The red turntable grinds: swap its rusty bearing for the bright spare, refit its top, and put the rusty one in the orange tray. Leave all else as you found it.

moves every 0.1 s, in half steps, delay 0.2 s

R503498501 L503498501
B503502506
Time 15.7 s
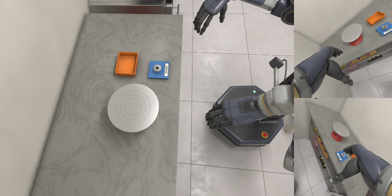C566 R556662394498599489416493446096t515488623i521606624m504606625r487607622l472604602e594672462 L553655292500600500600500499096t515512623i521394624m504394625r487393622l472396602e609666257

B512506521
B522512539
B528516550
B529518553
B525515546
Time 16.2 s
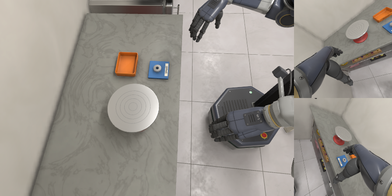C566 R545662377499599489422492438096t515488623i521606624m504606625r487607622l472604602e577672448 L554654275500600500600500509096t515512623i521394624m504394625r487393622l472396602e613665246

B517510531
B507504513
hold
hold
hold
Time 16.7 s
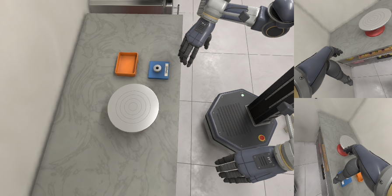C566 R538662359500599489429493430096t515488623i521606624m504606625r487607622l472604602e562672433 L556654258500600500598500519096t515512623i521394624m504394625r487393622l472396602e618665235

hold
hold
hold
hold
hold
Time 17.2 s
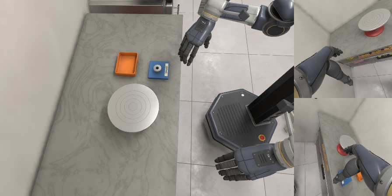C566 R537662359501599489429493430096t515488623i521606624m504606625r487607622l472604602e562672433 L555655258500600500598500519096t515512623i521394624m504394625r487393622l472396602e618665236

hold
hold
Ri499500500m500491500r500498500
Ri497500500m500470494r500475500l501490505
Ri495500500m501448474r501445484l504460505
Ri495500500m502451454r502442458l507438483
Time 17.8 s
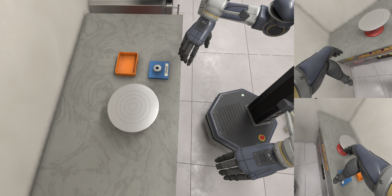C566 R538662359500599489428493430096t515488623i520606624m504592624r487598622l472602604e562672433 L556655259500600500598500519096t515512623i521394624m504394625r487393622l472396602e618665236

Rm502472459r502465448l506450456
Rm501492477r501489468l503479457
Rl500499478
Rm500500498r501500498l500501495
Rr501500498l501500498
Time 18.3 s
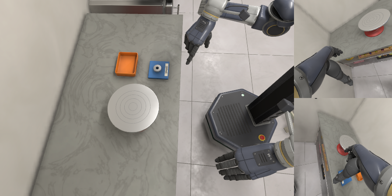C566 R538662359500599489428493430072t515488623i515605624m506544576r490540571l479538565e562672433 L556655259500600500598500519096t515512623i521394624m504394625r487393622l472396602e618665236

R500500500t500504501i500491502r500501496l500500496 Lt500496501i500504501m500504500r500504500l500503502
R494504496502496504500t500512502i500483502e501498502 L500500504496504500500t500489501i500512501m500512500r500512500l500509505
R482508491503492510500t500512501i500484501e505498506 L498504510491510500500t500489501i500513501m500512500r500512500e507494496
R466514485503488516500t500512500i500489500 L493508517485516501500t500488500i500511500m500512500r500512500l501509504e513486496
R452522479506482522500t500510500i500496500 L491512522477522503500t500488500i500511500m500512500r500512500l501510503e506490499
R438530477510478529500t500502500i500496500 L487516529470530502500t500488500i500511500m500512500r500512500l500511502e495498503
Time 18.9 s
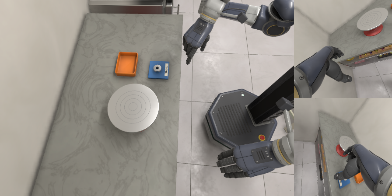C566 R533664357494599491433490426049t515501625i515587626m506544575r490540566l478539559e562672434 L555656260500600493599501512076t515499624i521409626m504407625r488407622l472405607e619664235

R428536480511478532500t500513500i501485499m500500498r500500498l501501499 L481520534465538502500t500488500i500511500m500512500r500512500l500512501
R425538488512478534500t500501500i500499500m500500499r500500499l501500500 L480522537461540502500t500489500i500511500m500512500r500512500l500511500
R424538495513478536500t501515499i501490499m500500498r500500498l500500499 L481524538456542502500t500491500i500505500m500505500r500505500l500504500e491500504
R423538502516480537500t500498500i500507500m500500501r500500501l500500501 L480524541455542500500t500498500i500504500m500504500r500504500l500504500e496486504
R424540509519482538500 L480526537455542500500t500498500m500502500e494490505
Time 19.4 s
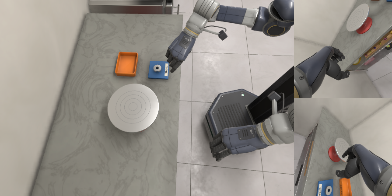C566 R514673353470595498452483414035t515511625i515579626m506544573r490540565l479539559e561677432 L549661267492593464598501481042t515482625i521425626m504425625r488425622l473423609e617664236

R426540517519482539500i499508500 L479528535455542500500t500496499i500505499m500503499e489500505
R427538523519482539500 L479528535457542499500t500498500i500501500m500501500e486504507
R427536529522484540500 L479528535455540500500e487502506
R432534534523486538500 L479530535455540500500e489502505
R445528534520488532500 L478528533455540500500e489502505
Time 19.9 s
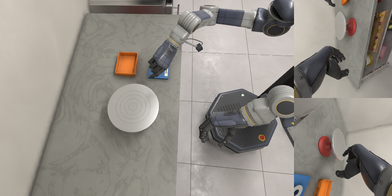C566 R489684358435576507476489404039t515510625i515584625m506544574r490540566l479539560e563687434 L541668276469567433581481444035t515478624i521428626m504428625r488427622l472425610e614662238

R459520529518490527500 L477530531455540500500e491502504
R472514520514492520500 L477530531455540500500e493500504
R484508512508496512500 L477530529455540500500e493500504
R495502507503498505500 L476530528454540502500e495502503
L476532528454540502500e496502502
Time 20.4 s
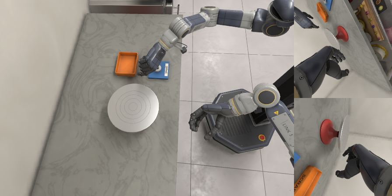C566 R477689364419558511486500401039t515510625i515584625m506544574r490540566l479539560e566691437 L533676285442536427556453432036t515479624i521428626m504428625r488427622l472425610e612661240

L476532528454540502500e496502502
L475530526454540502500e496502502
R502498499 L475532526453540503500e498498501
L472532525453540505500
L469532524454538507500
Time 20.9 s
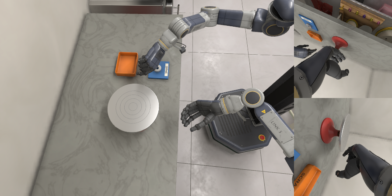C566 R477689365419558511486500401039t515510625i515584625m506544574r490540566l479539560e566691437 L525684293416504446533425443036t515479624i521428626m504428625r488427622l472425610e611661240

L469532524454538507500
L469532524455540509500
L469532522454540511500
L468532520456536510500
L469528520461534511500
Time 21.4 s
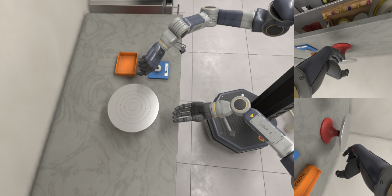C566 R477689365419558511486500401039t515510625i515584625m506544574r490540566l479539560e566691437 L515692301403480484524407471036t515479624i521428626m504428625r488427622l472425610e610662241

L475524517467530510500
L480518514473522509500
L487512511481516507500
L492508506488510504500
hold
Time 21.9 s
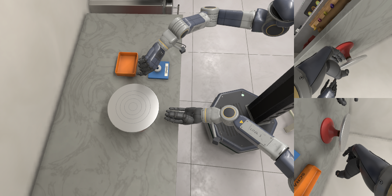C566 R477689365419558511486500401039t515510625i515584625m506544574r490540566l479539560e566691437 L508698307406471516528404493036t515479624i521428626m504428625r488427622l472425610e608663242

hold
hold
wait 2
R504498500 L504496500
hold
hold
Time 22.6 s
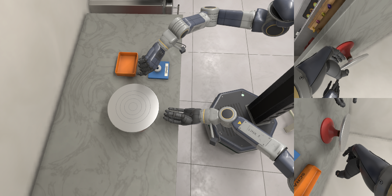C566 R477689365419558511486500401039t515510625i515584625m506544574r490540566l479539560e566691437 L507698307406471518529404494036t515479624i521428626m504428625r488427622l472425610e608663242

hold
L486498503
L467500505
L449500510500502500500
L438500510
L440498509
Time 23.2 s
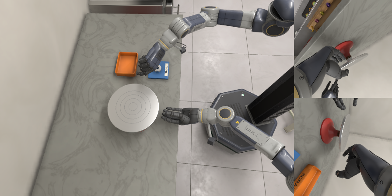C566 R477689365419558511486500401039t515510625i515584625m506544574r490540566l479539560e566691437 L504698308406471518529404494036t515479624i521428626m504428625r488427622l472425610e605663244

L447498510t500496500i500505500m500504500r500504500l500503500
L453498510t500495500m500505500r500505500l500504500
L457498508t500498500i500502500m500501500r500505500l500505500
L463500507t500493499i500504499m500502500
L471498505t500498499i500502499r500501500
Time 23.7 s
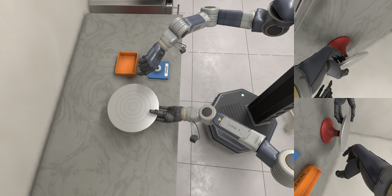C566 R477689365419558511486500401039t515510625i515584625m506544574r490540566l479539560e566691437 L486698311406471519529404494028t515475625i521432626m504432625r488431622l472428610e595663254

L486498503t500493498i500505499m500503499
Lt500502501i500499501m500501500
Li500498501
Lt500500501i500502500m500503500r500504500l500505500
L502500499t500495500i500506500m500505500r500505500l500506500
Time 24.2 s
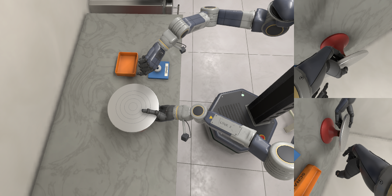C566 R477689365419558511486500401039t515510625i515584625m506544574r490540566l479539560e566691437 L481698312406471519529404494024t515472624i521434626m504433625r488433622l472431610e593662257

Lt500494500m500505500r500505500l500506500
Lt500498500i500505500m500505500r500505500l500506500
Lt500501500i500501500m500505500r500505500l500506500
Lt500496499i500504499m500501500r500506500
Lt501488497i500506498m500501499r500502499
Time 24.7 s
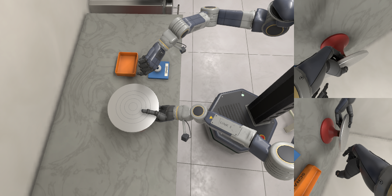C566 R477689365419558511486500401039t515510625i515584625m506544574r490540566l479539560e566691437 L481698312406471519528404494015t515468625i521439626m504439626r488440622l472439610e593662257

Lt501482495i499509497m500503498r500503499
Li499510496m500504497r500504498
Li499512496m500506497l500501500
Lm500506498
hold
Lm501505498r501504499
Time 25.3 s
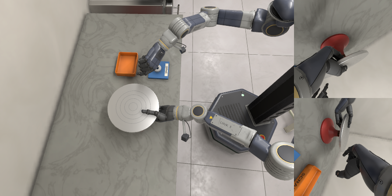C566 R477689365419558511486500401039t515510625i515584625m506544574r490540566l479539560e566691437 L481699312406472519528404495009t515464624i520441626m504440625r487441622l472443610e593662257

hold
hold
L501496502
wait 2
L501482502
L501468502
L503454501
L502446499
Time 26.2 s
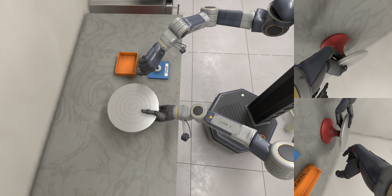C566 R477689365419558511486500401039t515510625i515584625m506544574r490540566l479539560e566691437 L481697312406472519527404495009t515463624i520440626m505439625r487441622l472443610e592661258

L504444489499498503500
R504498498 L507446474502496504500
R504502485501498502500 L513466445502492504500
R506506466501494502500 L517486418502490504500i500512496r501506498
R507512441501492502500 L518496406502488504500e535516454
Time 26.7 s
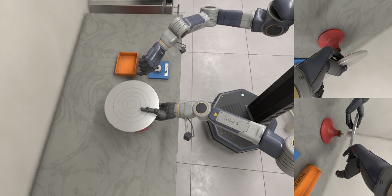C566 R477689364419557511486500401039t515510625i515584625m506544574r490540566l479539560e566691437 L482685308406472517528404495009t515463624i520440626m505440625r487441622l472443610e596648259

R509514424501490502500 L520494410502488504500e534530452
R509516420499488503500 L519494412501488502500e534538452
R509518418499486503500 L519494412501488502500e536540455
R509520418499486503500 L518494420500488504500e533534464
R509518420499486503500 L517494427500490504500e528532471
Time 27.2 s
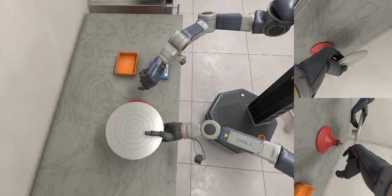C566 R478694343417556502497500400039t515510625i515584625m506544574r490540566l479539560e562692426 L487685280404472505528404499009t515463624i521440626m505440625r488441622l472443610e608652244

R510516421499486503500 L514494446502492504500e521526479
R510516426499488503500 L510494466e512518488
R507512443501490502500 L505494487501498502500e503508496
R504508462501494502500 Le496508500
R504502485
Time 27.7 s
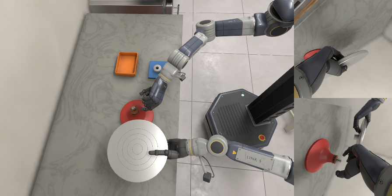C566 R480699323417555493508500400039t515510625i515584625m506544574r490540566l479539560e559692415 L489685266404472499528404500009t516463624i521440626m505440625r488441622l472443610e614656239

R505498497498498501500 L502494504500500504500
hold
hold
hold
hold
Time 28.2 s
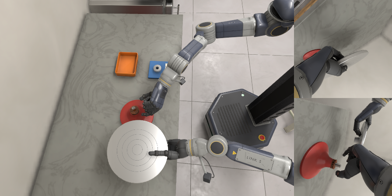C566 R480700319416554491510500401039t515510625i515584625m506544574r490540566l479539560e559692411 L489685266404471499529404500009t516463624i521440626m505440625r488441622l472443610e614657239

R503498505
hold
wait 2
R492506502 Lt501489496m500505498r500506497
R478516500
R468524498
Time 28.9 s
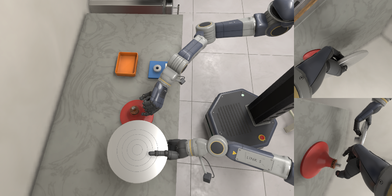C566 R479700319416554491510500401039t515510625i515584625m506544574r490540566l479539560e559692411 L489685266404471499529404501009t516463624i521440626m505440625r488441622l472443610e614657239

R465526497t500503499i500496500
R475526499
R487520500t500508500i501491500m500500498r500500498l500500498
R496510502t500502500i500498500m500499500r500499500l501500500
R502500504t500499500i500502500m500500501l500500501
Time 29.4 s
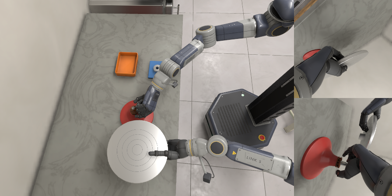C566 R471707318417555491510500401034t515513624i515580625m506544574r490540566l479539560e559693406 L489685266404471499529404500009t516463623i521440626m504440625r487441622l472443610e614657239

Rt500498500m500500501r500500501l500500501
Rt500503500i500495500
Rt500505500i500495500
Rt500505500i500495500
Rt500504500i500495500
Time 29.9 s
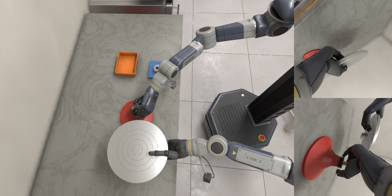C566 R470708318416554491510500401032t515514624i515579625m506543574r490540566l478539560e559694405 L489685266404471499529404501009t516463623i521440626m504440625r487441622l472443610e614657239

Rt500504500
Rt500504500i500501500
Rt500499500i500499500
Rt500504499i501493499m500500499r500500499
Rt500510498i501487498m500500497r500500497l501500497
Rt501514497i502484496m500500497
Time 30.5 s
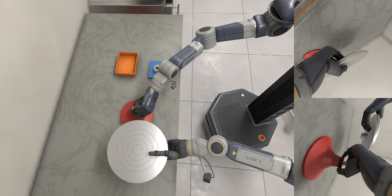C566 R470708318416554491510500401023t515521624i515574626m506543574r490540566l478539559e559693405 L489685266404471499529404501009t516463623i521440626m504440625r487441622l472443610e614657239

Rm500500497r500500497
Rm500500497r500500497l501500498
Rt501514497i501485497m500500497r500500497l501500498
Rm500500497r500500497l500500498
Rm500500497r500500497l500500498 Lt500490497i499513496
R504494503
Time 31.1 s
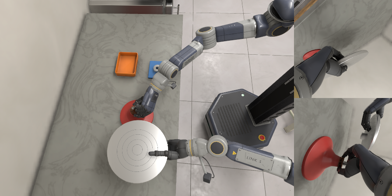C566 R470708318416554491510500401021t515522624i515573625m506544568r490540561l479539555e559693405 L489685266404471499529404500009t516463623i521440626m504440625r487441622l472443610e614657239

R504480503t501513498m500500497r500501498l500501498
R504464503
R504450503e492468497
R507444505t500513497m500501498r500501499l500501499
R516448519499500498500
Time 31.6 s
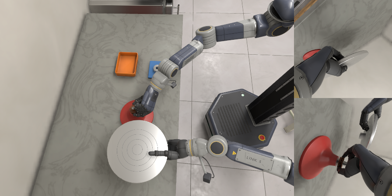C566 R470703318416554491511500401021t516522624i515572625m506544564r490540558l479540552e558690405 L489685266404471499529404501009t515464624i521440626m504440625r487441622l472443610e614657239

R528458535
R547482555499500498500t500514497m500501500r499501499l500501499
R560506571501500497500
R565518577501500497500
R567520576501500497500
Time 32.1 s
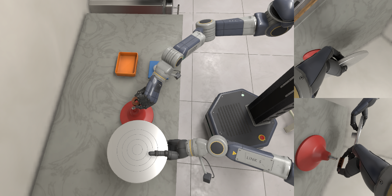C566 R478694327417555491510500401022t515521624i515572625m506545563r490542557l478542551e559690419 L489685266404471499529404501009t515464624i521440626m504440625r487441622l472443610e614657239

R564524575500500496500e537538575
R562532572e542538571
R552548559
R540564545
R529574532
